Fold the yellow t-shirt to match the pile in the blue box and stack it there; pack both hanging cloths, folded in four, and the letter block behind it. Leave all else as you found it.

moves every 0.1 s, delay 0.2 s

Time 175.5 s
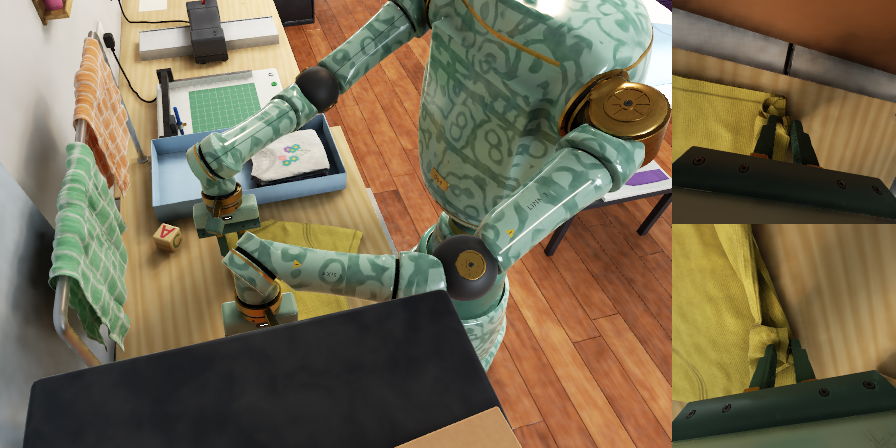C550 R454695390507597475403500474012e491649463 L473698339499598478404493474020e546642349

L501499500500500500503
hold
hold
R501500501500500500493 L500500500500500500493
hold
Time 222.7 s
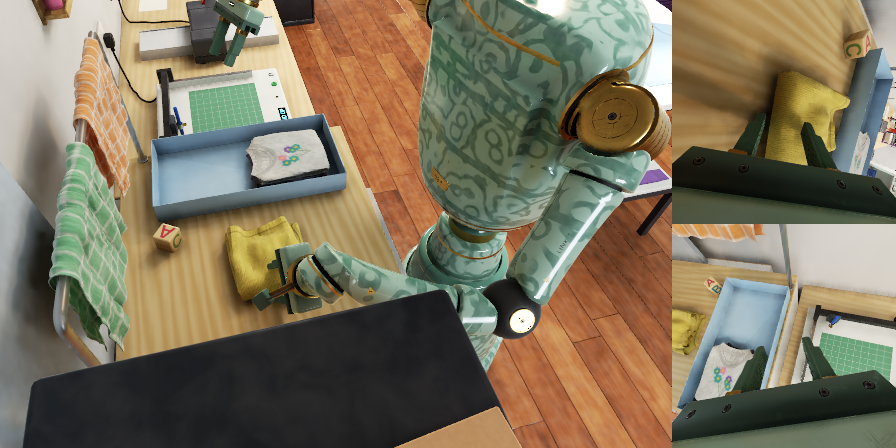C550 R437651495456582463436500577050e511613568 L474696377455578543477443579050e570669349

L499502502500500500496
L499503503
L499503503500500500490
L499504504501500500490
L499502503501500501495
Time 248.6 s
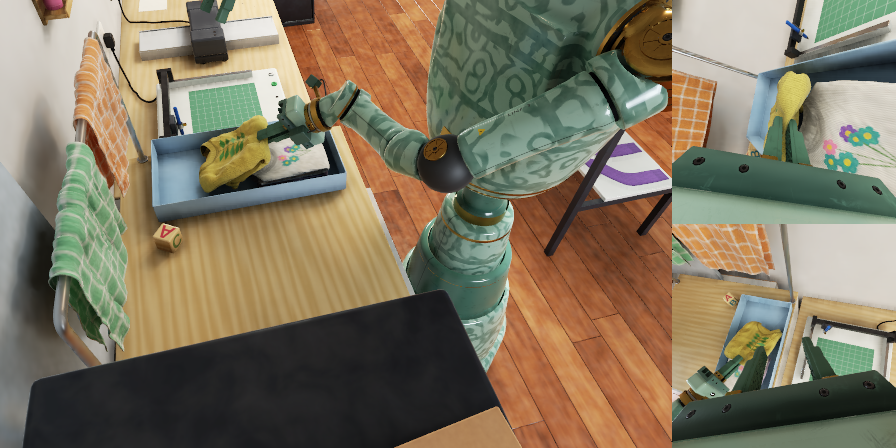C550 R437626495456582463436500577050e511592567 L462679459414550509551585513007e546636394

L514506503
L514505503501500499500
L514504504501500498500
L514504504500500498500e502503499
L513504503500500498500
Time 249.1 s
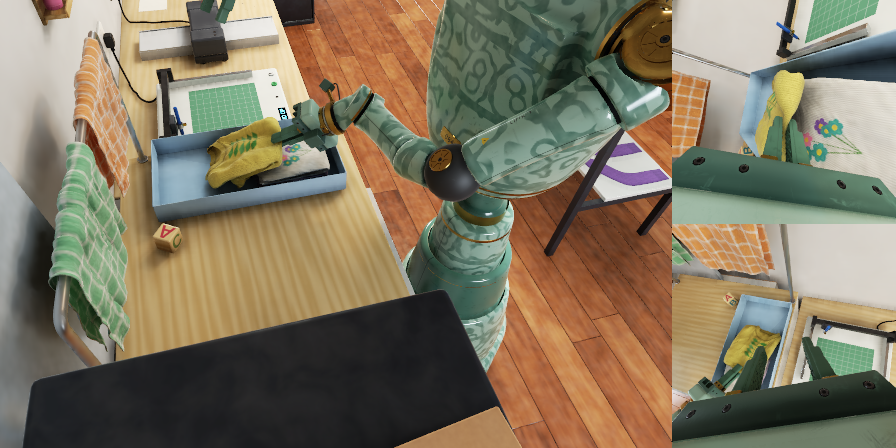C550 R437626495456582463436500577050e511592567 L468682461414550510551585513007e549639393

L514504503
L514504503501500498500
L514503504
L513502504500500498500
L513503503500500498500
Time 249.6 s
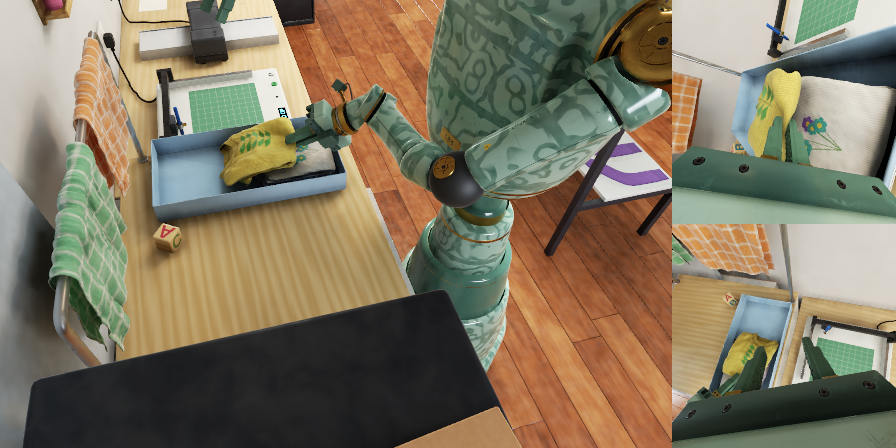C550 R437626495456582463436500577050e511592567 L476685463416554510555583514007e552642393

L512502503
L508500502500500499500
hold
hold
hold
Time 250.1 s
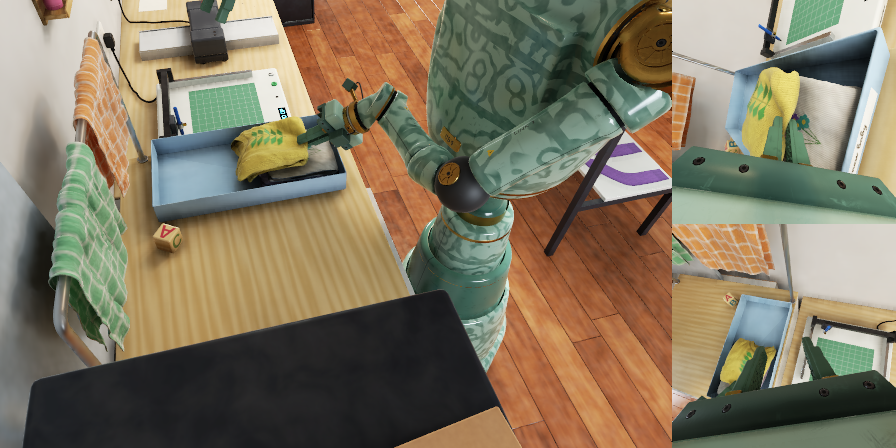C550 R437626495456582463436500577050e511592567 L482686465418556510557581514007e554644393

hold
hold
hold
hold
hold
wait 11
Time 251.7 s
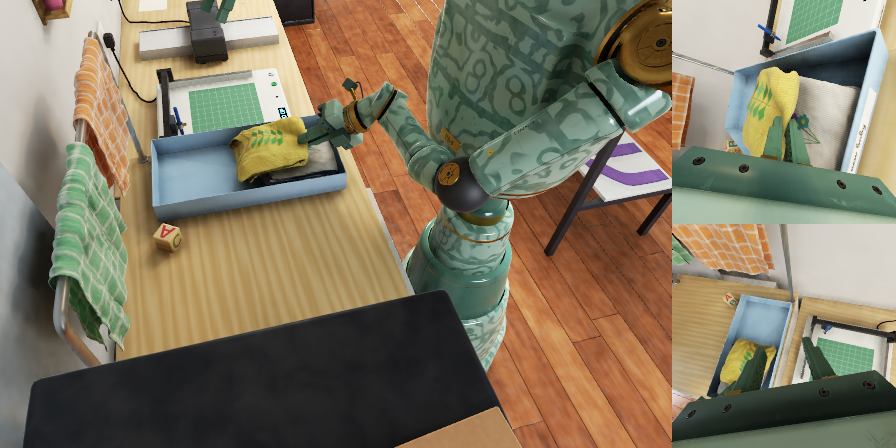C550 R437626495456582463436500577050e511592567 L482686465418556510557581514007e554644393

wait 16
L503496500501500499500
L505493500501500498500
L506492500501500497500
L506492501501500497500
L506495501500500497500
L507497501500500497500
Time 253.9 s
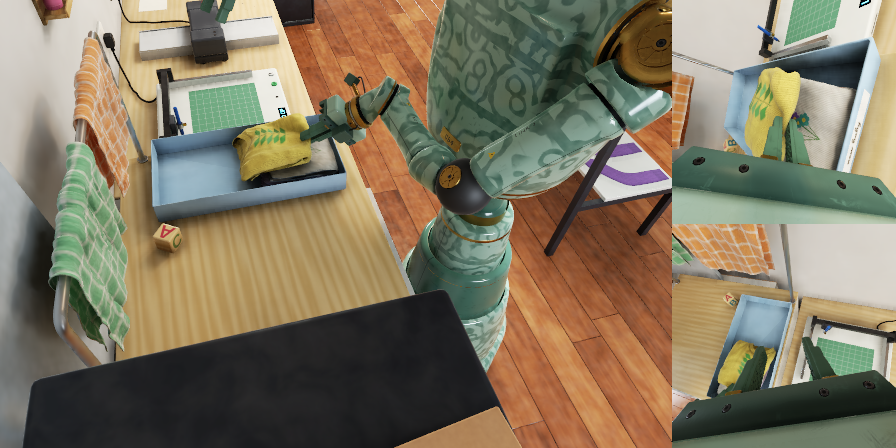C550 R437626495456582463436500577050e511592567 L484683465420559511560579516007e554645391

L508498501501500497500
L509499501501500497500
L509500501501500497500e501500499
L510501502501500497500e501500499
L509501501500500497500
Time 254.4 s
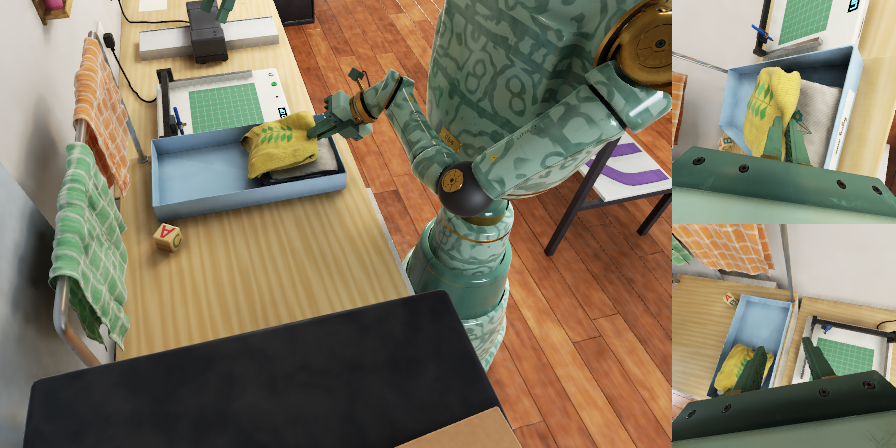C550 R437626495456582463436500577050e511592567 L488682466424563512564575517007e555646391

L507501501500500497500
L505502501501500498500
L503503500501500498500
L502506499
L502508500500500498500
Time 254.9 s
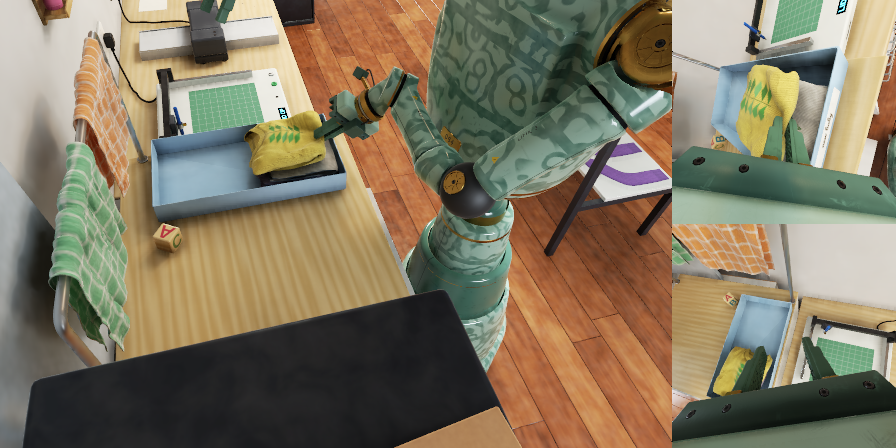C550 R437626495456582463436500577050e511592567 L491683466426567513568571517007e556646391

L502510500
L502510500501500499500
L501507499
hold
hold
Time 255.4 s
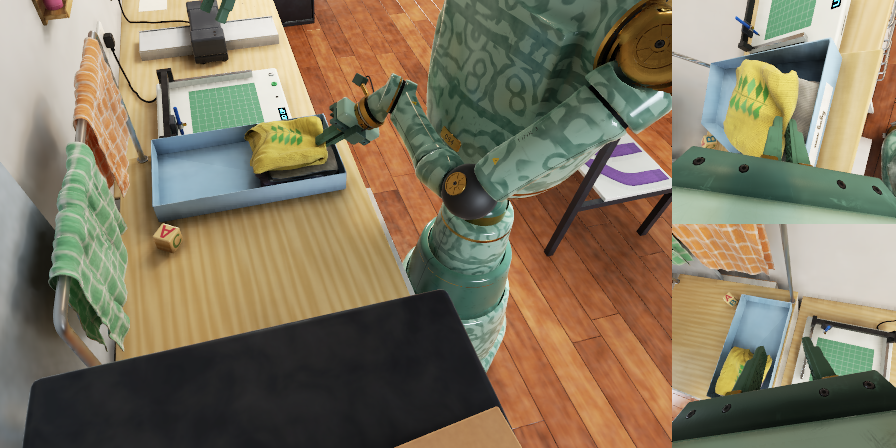C550 R437626495456582463436500577050e511592567 L492688466428568513569570518007e557647391

hold
L502500497
L503500495
L503500495
L502500496500500500505
hold
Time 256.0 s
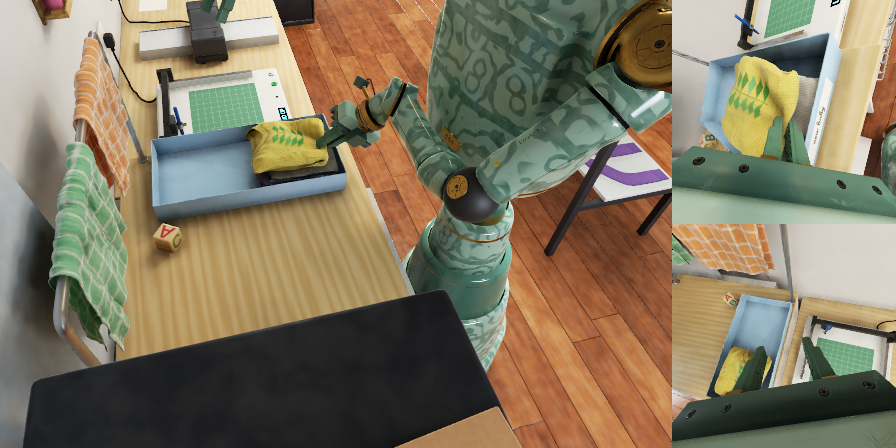C550 R437626495456582463436500577050e511592567 L493688465428568514569570518007e557647390

L501499500500500500504
L500498500
L500497500500500500508
L500497500
L501497500
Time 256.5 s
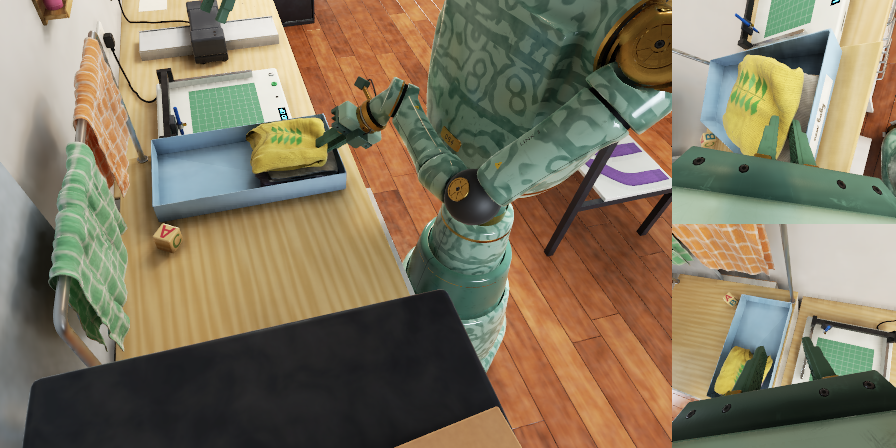C550 R437626495456582463436500577050e511592567 L493688464428568514569570518024e558648389

L503496500500500498500
L505495500500500497500
L507493500501500497500
L508491500501500497500
L509489500501500496500
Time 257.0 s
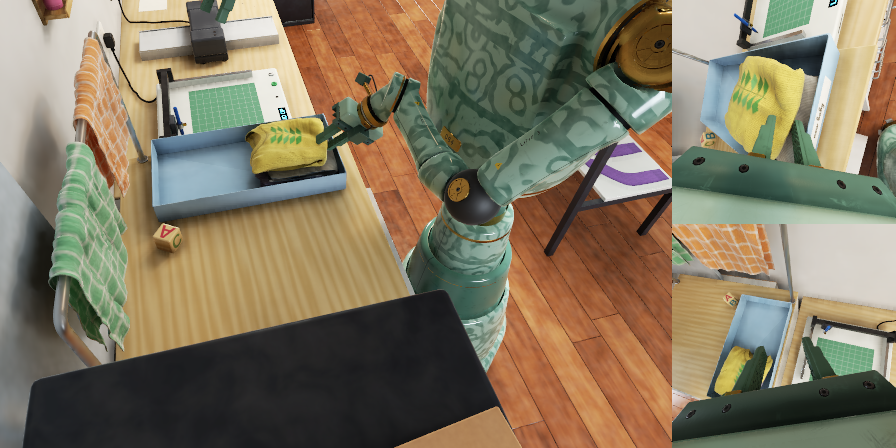C550 R437626495456582463436500577050e511592567 L495685464430570514572567519024e558648388

L510489500501500496500
L508488499500500497500
L506487499500500497500e497498499
L504487498502501494500
L502488497503501492500
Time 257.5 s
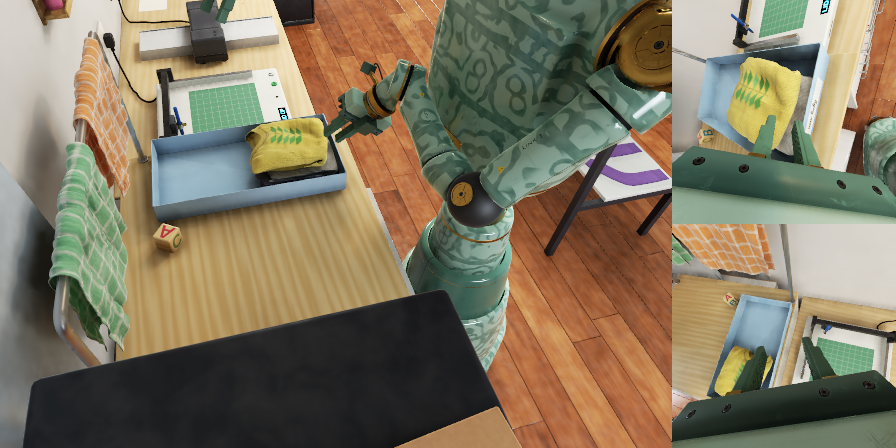C550 R437626495456582463436500577050e511592567 L499679464435575515576562519024e558648388

L500487495503501491500
L499486494503501491500
L497485492504501490500
L496485491504502490500
L495484490503502491500
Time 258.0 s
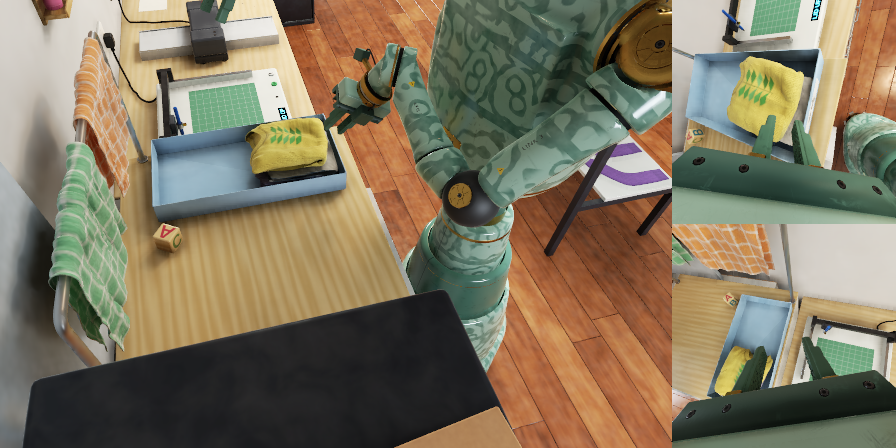C550 R437626495456582463436500577050e511592567 L499672461449583522586547521024e556646386

L493484488503501491500
L492483487503501491500
L491482487503501491500
L489480486503501491500
L489481486503501491500
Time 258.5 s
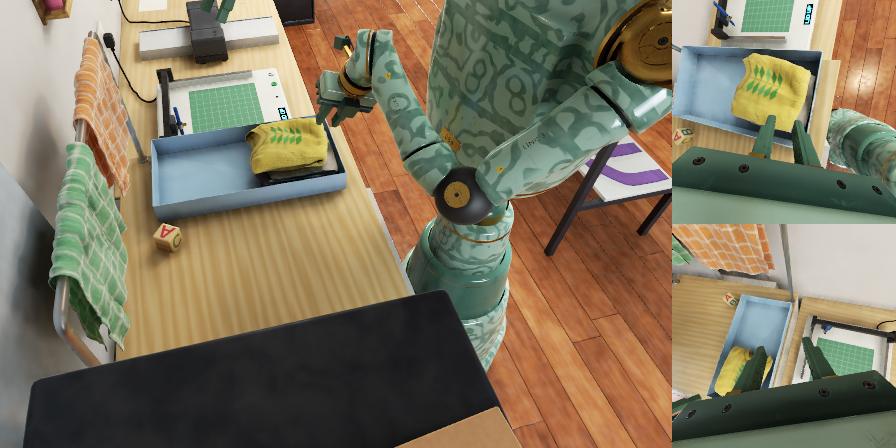C550 R437626495456582463436500577050e511592567 L496664456463589528592532521024e552641383

L493488491502501495500
hold
L501499500500500500500
L501500500
hold
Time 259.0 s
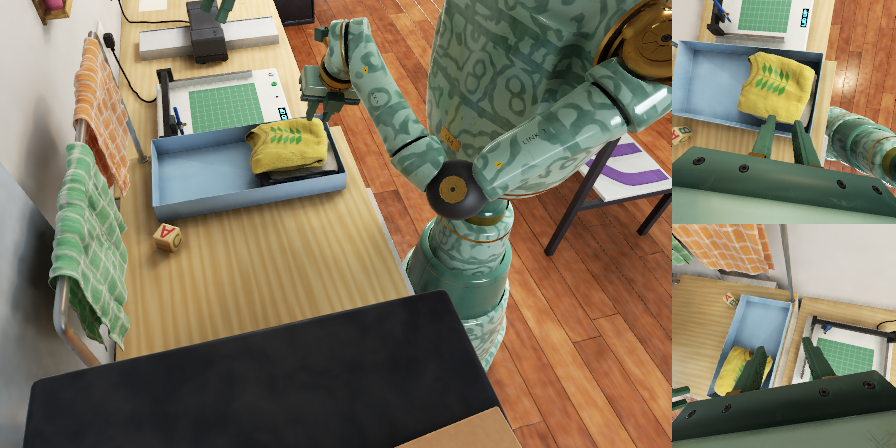C550 R437626495456582463436500577050e511592567 L492657451473591532595521521024e548635380

B501499499
B502496496
B502494493
B503492492
B503492492
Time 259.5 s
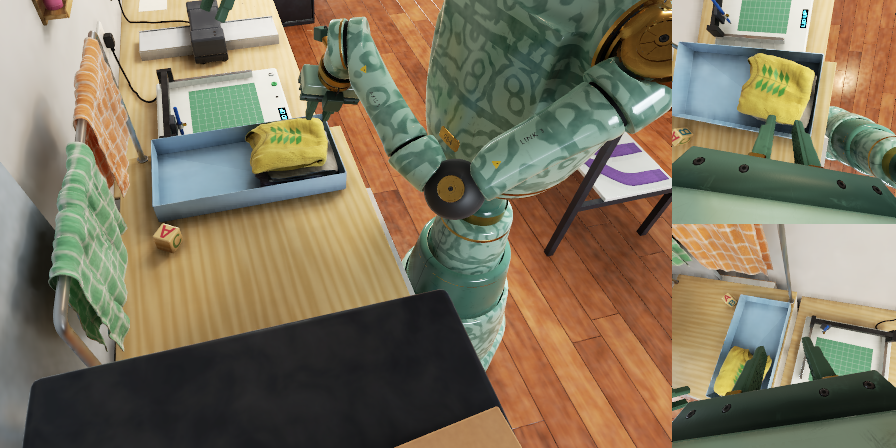C550 R436626497455582463437500577050e511592569 L491657453473591532596521520024e546635382

B503493493
B503495494
B502497496
hold
hold
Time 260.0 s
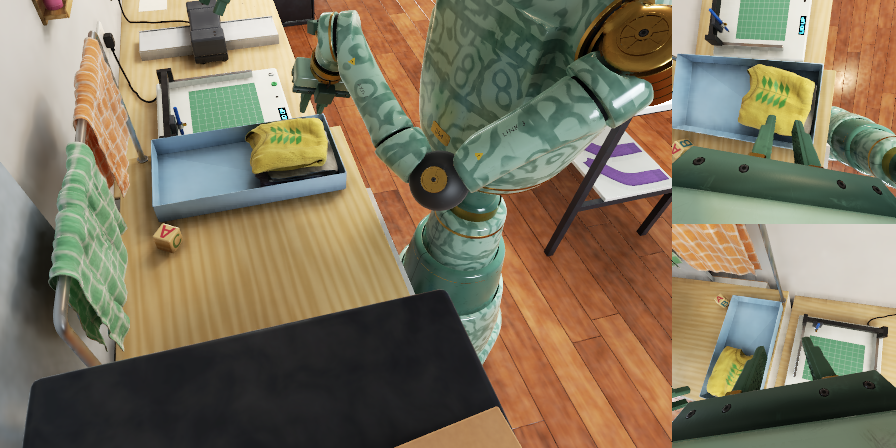C550 R434627504454582464439500579050e511592573 L488657458474591533596521517024e541635385

hold
hold
hold
hold
hold
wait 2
